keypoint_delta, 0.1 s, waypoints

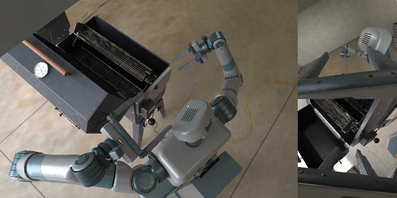R 180 1058 747, -76 62 -18, 64 68 -35, 57. L 26 656 278, 68 16 71, 65 31 -69, 128. Camera 2349, 1 90 44, 100 -2 0

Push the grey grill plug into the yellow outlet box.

R494585488522540489543525508 L500500500500500501500500501
